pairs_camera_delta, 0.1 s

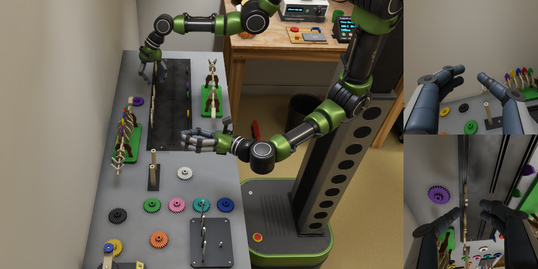R -194 -225 1574, 8 82 57, 98 -17 11, 32, tips 0 -25 145, 12 24 146, -12 24 147. L -50 7 1129, -99 -13 -11, -4 -44 90, 22, tips 0 20 145, 12 -19 147, -12 -19 147. Base. Camera 1945, 5 -69 -72

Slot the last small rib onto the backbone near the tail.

R: position x=-7 y=+6 z=+8 rotation rx=+0.4 ry=+1.4 rz=+2.0 grip=-1 thumb thumb_x=+0 thumb_y=+0 thumb_z=+0 index index_x=+0 index_y=+0 index_z=+0 middle middle_x=+0 middle_y=+0 middle_z=+0 | L: position x=+0 y=+0 z=+0 grip=-1 thumb thumb_x=+0 thumb_y=+0 thumb_z=+0 index index_x=+0 index_y=+0 index_z=+0 middle middle_x=+0 middle_y=+0 middle_z=+0 | base forward=+0 left=+0 turn_left=+0.0
